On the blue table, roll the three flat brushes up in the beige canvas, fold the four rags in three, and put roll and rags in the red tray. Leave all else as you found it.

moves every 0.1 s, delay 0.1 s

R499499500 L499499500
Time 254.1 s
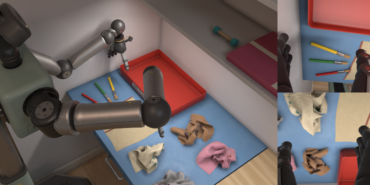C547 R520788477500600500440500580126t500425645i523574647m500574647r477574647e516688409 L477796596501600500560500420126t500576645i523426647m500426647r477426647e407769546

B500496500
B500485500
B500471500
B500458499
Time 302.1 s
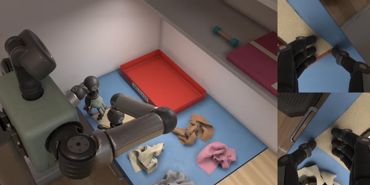C547 R479829474500600500519500598029t500476645i523523646m500523646r477523646e526723429 L447828523500600500402500519029t500525645i523478646m500478646r477478646e386790459

Rt500501500 Lt500499500
R500500500t500504500i500497500m500497500r500497500 Lt500495500i500503501m500503501r500503501
R500501501t500505500i500496500m500496500r500496500 L501501499i500504501m500504501r500504501
R500501502 Lt500495500i500504500m500505500r500505500
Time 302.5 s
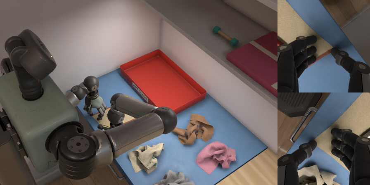C547 R479829474500600500519500598025t500478645i523521646m500521646r477521646e526723429 L447828523500600500402500519024t500522645i523480647m500480647r477480647e387790459

R500501501t500504500i500496500m500496500r500496500 L501502499t500495500i500505500m500506500r500506500
R500502501t500504500i500496500m500496500 L501502499t500495500i500505500m500506500r500506500
R500502501t500504501r500496501 L501502499t500495500i500505500m500505500r500505500
R500501501t500504501i500496501m500496501 L501502499t500495500i500505500m500506500r500505500
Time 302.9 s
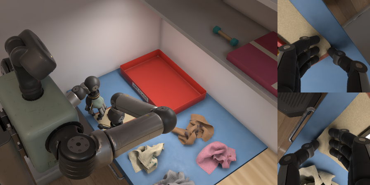C547 R480829475500600500519500598016t500483645i523517646m500517646r477517646e526723430 L448828523500600500402500519013t500516645i523485647m500485647r477485647e387790460

R500501501t500504500i500496500r500496500 L501502499t500495500i500505500m500506500r500505500
R500502501t500505500i500495500m500496500r500495500 L501502499t500495500i500505500m500505500r500505500
R500502501t500505500i500495500m500495500r500495500 L500502499t500495500i500505500m500506500r500505500
R500502501t500505500i500495500m500495500r500495500 L500501499t500495500i500505500m500506500r500505500
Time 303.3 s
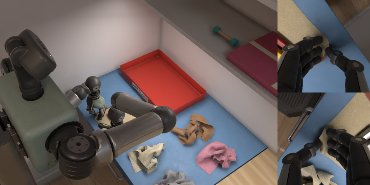C547 R480829476500600500519500598007t500488645i523512647m500513647r477513647e526723430 L449828523500600500402500519002t500511645i523491647m500491647r477490647e387790460

R500502501t500505500i500495500m500495500r500495500 L500502499t500495500i500505500m500506500r500506500
Rt500505500i500495500m500495500r500495500 L500502499t500495500i500505500m500506500r500506500
R500501499t500504500i500495500m500495500r500495500 Lt500494500i500505500m500506500r500506500
R500502498t500505500i500495500m500494500r500495500 Lm500504499r500504499
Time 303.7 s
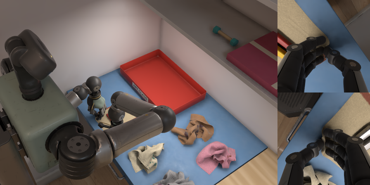C547 R480828477500600500519500598000t500492645i523507647m500509647r477508647e525723431 L450828522500600500402500519000t500507646i523496647m500495648r477496647e387790461

Rt500500499i500494500m500499500r500495500 Lt500489495i500505498m500508497r500506497
Rt500500499i500494500m500499499r500495500 Lt500481490i500509496m500513495r500509496
Rt500505498i500498499m500496498r500499499 Lt500477486i500511495m500516493r500511495
R500502498t500513495i500496497m500492497r500496497 Li500508496
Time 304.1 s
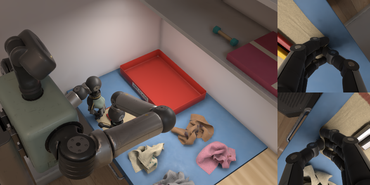C547 R480829477500600500519500598000t500491645i523502647m500509647r477503647e525723431 L449828522500600500402500519000t500504645i523505644m500493648r477505644e387790461

Rt500520490i500493495m500488495r500493495 Lr500504498
Rt500522488i500491495m500485494r500492496 Lt500480488i500501499
hold
Ri500496498
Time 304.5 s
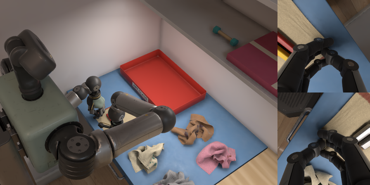C547 R480829477500600500519500598000t500494645i523496643m500511647r477496642e526723431 L449828522500600500402500519000t500503644i523509641m500492648r477509642e387790461

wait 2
R500500499 L500501499
R501497499 L500499500
R501494499 L500496500
R501491499 L500492500t500482489
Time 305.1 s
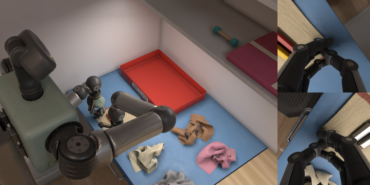C547 R480828477500600500519500598000t500497644i523496643m500513648r477495642e526723430 L449828523500600500402500519000t500501644i523509641m500490649r477509642e388791461

R500490499 L501490499m500520491
R500490500 L500490499
R500492500 L500492500
R500494500m500480492 L501495500
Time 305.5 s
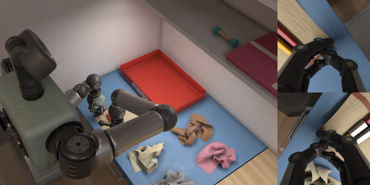C547 R481824477500600500519500598000t500499643i523495642m500514649r477495642e527720430 L450824523500600500402500519000t500501644i523509641m500490649r477509642e389791461

R500497499t500515491 L500497499
Lt500505501i500487505m500506497r500487505
hold
Li500490504
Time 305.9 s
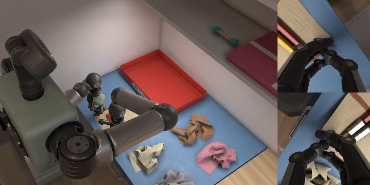C547 R481823477500600500519500598000t500499643i523494642m500514649r477494642e527720430 L450823523500600500402500519000t500504645i523503644m500491649r477503644e390791461

Lt500497498i500498501m500507497r500498500
hold
Lt500497499i500501500m500505498r500501500
hold
Lt500498499r500499500
Li500499500r500499500
Lt500498499m500504498
Lt500499499
Lt500504500i500494501m500499499r500494501
Lt500515500i500484501m500489499r500484501
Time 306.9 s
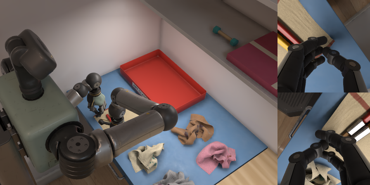C547 R481823477500600500519500598000t500499643i523494642m500514649r477494642e527720430 L450823523500600500402500519000t500506645i523497646m500492648r477497646e390791461

Lt500521500i500481500m500483499r500481500
Lt500518500i500483500m500484500r500483500
Li500489500m500490500r500489500
Lt500505500
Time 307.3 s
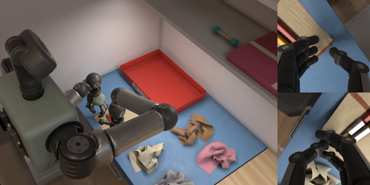C547 R481823477500600500519500598000t500499643i523494642m500514649r477494642e527720430 L450823523500600500402500519027t500523645i523480646m500478647r477480646e390791461

hold
hold
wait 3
L500500499500501500500
L500502497500503499500
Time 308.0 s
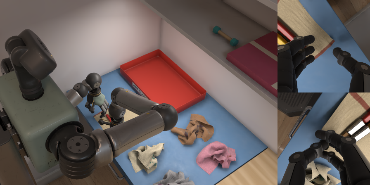C547 R481823477500600500519500598000t500499643i523494642m500514649r477494642e527720430 L450823523500600500402500520036t500528645i523474647m500474647r477474647e390791461

L500503496500505499500
L500503495500506499500
L500503495500506499500
L500503495500506499500
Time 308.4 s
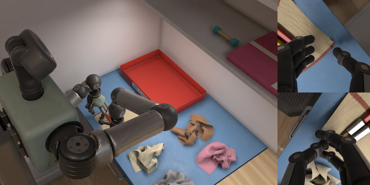C547 R481823477500600500519500598000t500499643i523494642m500514649r477494642e527720430 L450825521501600500404501528036t500528645i523474647m500474647r477474647e389790459

L500503495499506499500
L500504495499506499500
L500504495500505499500
L500503496500505499500e494501501
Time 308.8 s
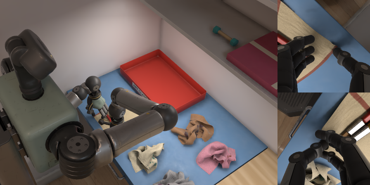C547 R481823477500600500519500598000t500499643i523494642m500514649r477494642e527720430 L450827519503600499407503536036t500528645i523474647m500474647r477474647e389790457

L500502496500505499500e494501503
L499501497500504500500e496501502
hold
L500500499
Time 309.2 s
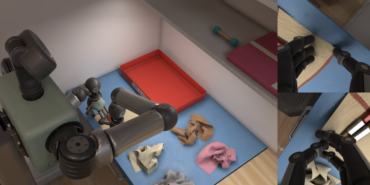C547 R481823477500600500519500598000t500499643i523494642m500514649r477494642e527720430 L450827519503600499409503541036t500528645i523474647m500474647r477474647e387790457

hold
Lt500499500i500501500m500501500r500501500
hold
Lt500493498i500504499m500504499r500503499
Lt500498500i500502500m500502500r500502500
Lt500495499i500503499m500503499r500503499
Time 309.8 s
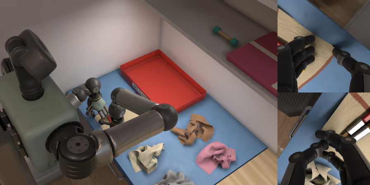C547 R481823477500600500519500598000t500499643i523494642m500514649r477494642e527720430 L451828519503600499409503541031t500525644i523476646m500476646r477476646e387790458

Lt500501501i500499500m500500501r500499500
Li500499500m500499500r500500501
Li500500501m500500501r500500501
Lm500501499
Li500501500m500501500
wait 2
L499500499
L499501499
L499502499
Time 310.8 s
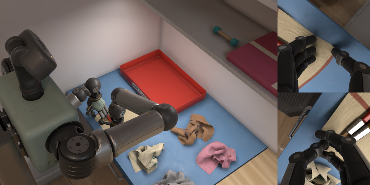C547 R481823477500600500519500598000t500499643i523494642m500514649r477494642e527720430 L451828518503600499409503541030t500525645i523477646m500477647r477477647e387790457

L500503499
L500503499
hold
hold
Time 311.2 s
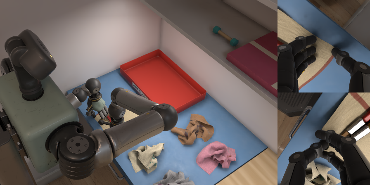C547 R481823477500600500519500598000t500499643i523494642m500514649r477494642e527720430 L451828518503600499409503541030t500525645i523477646m500477647r477477647e386790458

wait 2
Lt500498500i500502500m500503500r500503500
Lt500496500i500505500m500505500r500505500
L501502499m500505500r500505500
L502502498t500496500i500505500m500505500r500505500
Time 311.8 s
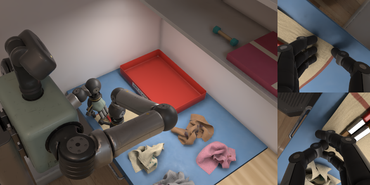C547 R481823477500600500519500598000t500499643i523494642m500514649r477494642e527720430 L451828518502600499409503541024t500522645i523481646m500481647r477481647e386790458

Lt500496500i500505500m500505500r500505500
L501503498t500496500i500505500m500505500r500505500
L501502498t500496501i500505500m500505500r500505500
L501502499t500497501i500505500m500505500r500505500
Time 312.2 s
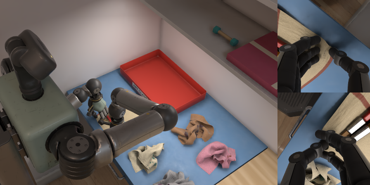C547 R481823477500600500519500598000t500499643i523494642m500514649r477494642e527720430 L452828518503600499409503541014t500518644i523486646m500487647r477486647e387790458

L501503499t500496501i500505500m500505500r500505500
Lt500496500i500505500m500505500r500506500
L501503498t500496500i500505500m500506500r500506500
L501502498t500496500i500505500m500506500r500506500
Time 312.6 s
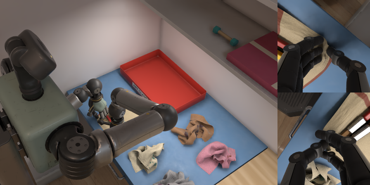C547 R481823477500600500519500598000t500500642i523494642m500515649r477494642e527720430 L453828518503600499409503541003t500514644i523492647m500492647r477492647e387790459

L501502498t500496501i500505500m500505500r500505500
L501503499t500496501i500505500m500506500r500506500
L501503499t500498500i500505500
L501503498t500496498i500502499m500504498r500503499
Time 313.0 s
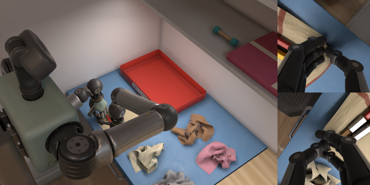C547 R481823477500600500519500598000t500500642i523494642m500515649r477494642e527720430 L453828517503600499409503541000t500512646i523498647m500496648r477498647e387790459

Lt500491496i500503498m500506497r500504498
L500503499t500490496i500503498m500507497r500504498
hold
L500502499
hold
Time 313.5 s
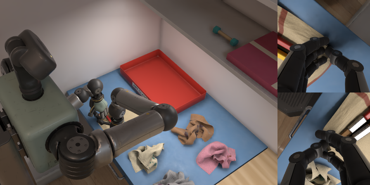C547 R481823477500600500519500598000t500500642i523494642m500515649r477494642e527720430 L454828517503600499409503541000t500511645i523501645m500495648r477502645e387790459

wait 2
R500499500 L500500499
R501499500 L501497500
R502498501 L502493501
R503497501 L502490501
R503497502 L503490502
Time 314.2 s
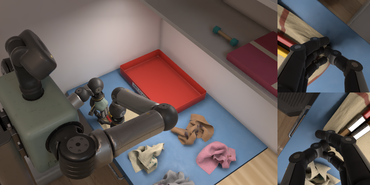C547 R482822478500600500519500598000t500500642i523494642m500515649r477494642e527720430 L454826518503600499409503541000t500509645i523501645m500494648r477502645e389791459

R504497503 L504491502501500499500
R506496504 L505491503502500499500
R507495504 L506492504502500499500
R507496504 L507494505502499499500
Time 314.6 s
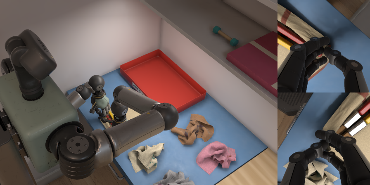C547 R484821480500600500519500598000t500500642i523494642m500515649r477494642e527719430 L457822520504600501409503541000t500509645i523501645m500494649r477502645e391791461

R508497504 L508496505502499499500
R508498505 L508497505501500500500
R508499505 L508498505
R508500504 L508500505500500501500
